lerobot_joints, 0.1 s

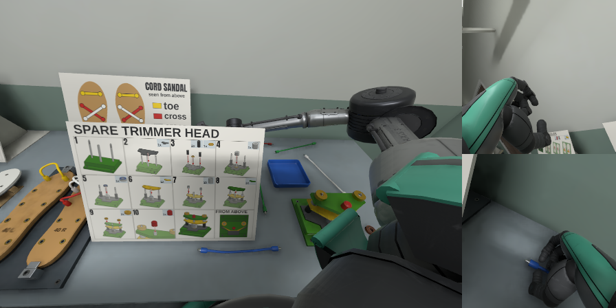R joints 98 59 -114 105 42 -53 104, 566 -262 -4, 12 21 -97, 86 -51 -1, 7, tips 17 31 106, 18 63 108, 6 43 74, -10 40 66, -22 39 59. L joints 99 46 -26 115 44 -96 36, 476 232 585, 76 0 -66, -66 0 -76, 15, tips 17 -25 107, 17 -68 108, 7 -43 75, -10 -40 66, -21 -39 60. Torso joints 252. Base. Head -30 38. Camera 125 -44 458, 60 -40 -69, -50 -86 6
{"right_j1.pos": 97.7, "right_j2.pos": 59.4, "right_j3.pos": -114.4, "right_j4.pos": 104.5, "right_j5.pos": 42.1, "right_j6.pos": -53.2, "right_j7.pos": 103.6, "right_grip.pos": 7, "right_thumb_x.pos": 17.5, "right_thumb_y.pos": 31.1, "right_thumb_z.pos": 106.2, "right_index_x.pos": 17.7, "right_index_y.pos": 63.0, "right_index_z.pos": 107.6, "right_middle_x.pos": 6.2, "right_middle_y.pos": 43.2, "right_middle_z.pos": 73.7, "right_ring_x.pos": -10.0, "right_ring_y.pos": 39.9, "right_ring_z.pos": 66.4, "right_little_x.pos": -21.6, "right_little_y.pos": 39.2, "right_little_z.pos": 59.3, "left_j1.pos": 99.1, "left_j2.pos": 45.9, "left_j3.pos": -25.9, "left_j4.pos": 115.4, "left_j5.pos": 43.9, "left_j6.pos": -96.2, "left_j7.pos": 35.8, "left_grip.pos": 16, "left_thumb_x.pos": 17.1, "left_thumb_y.pos": -25.5, "left_thumb_z.pos": 106.6, "left_index_x.pos": 17.2, "left_index_y.pos": -68.1, "left_index_z.pos": 107.7, "left_middle_x.pos": 6.5, "left_middle_y.pos": -43.3, "left_middle_z.pos": 74.5, "left_ring_x.pos": -9.9, "left_ring_y.pos": -40.1, "left_ring_z.pos": 66.1, "left_little_x.pos": -21.4, "left_little_y.pos": -39.5, "left_little_z.pos": 59.5, "t1.pos": 252.0, "forward.pos": 0.0, "left.pos": 0.0, "turn_left.pos": 0.0, "pan.pos": -30.4, "tilt.pos": 38.3}

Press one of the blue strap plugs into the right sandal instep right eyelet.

{"right_j1.pos": 97.7, "right_j2.pos": 59.4, "right_j3.pos": -114.4, "right_j4.pos": 104.4, "right_j5.pos": 42.1, "right_j6.pos": -53.2, "right_j7.pos": 103.6, "right_grip.pos": 5, "right_thumb_x.pos": 17.6, "right_thumb_y.pos": 33.4, "right_thumb_z.pos": 106.4, "right_index_x.pos": 17.7, "right_index_y.pos": 60.1, "right_index_z.pos": 107.7, "right_middle_x.pos": 6.2, "right_middle_y.pos": 43.2, "right_middle_z.pos": 73.9, "right_ring_x.pos": -10.1, "right_ring_y.pos": 40.0, "right_ring_z.pos": 66.6, "right_little_x.pos": -21.4, "right_little_y.pos": 39.2, "right_little_z.pos": 59.3, "left_j1.pos": 99.1, "left_j2.pos": 45.9, "left_j3.pos": -25.9, "left_j4.pos": 115.4, "left_j5.pos": 43.9, "left_j6.pos": -96.2, "left_j7.pos": 35.8, "left_grip.pos": 16, "left_thumb_x.pos": 16.8, "left_thumb_y.pos": -25.3, "left_thumb_z.pos": 106.6, "left_index_x.pos": 16.7, "left_index_y.pos": -68.1, "left_index_z.pos": 107.6, "left_middle_x.pos": 6.5, "left_middle_y.pos": -43.3, "left_middle_z.pos": 74.6, "left_ring_x.pos": -10.0, "left_ring_y.pos": -40.3, "left_ring_z.pos": 65.6, "left_little_x.pos": -21.2, "left_little_y.pos": -39.5, "left_little_z.pos": 59.6, "t1.pos": 251.9, "forward.pos": 0.0, "left.pos": 0.0, "turn_left.pos": 0.0, "pan.pos": -30.4, "tilt.pos": 38.3}
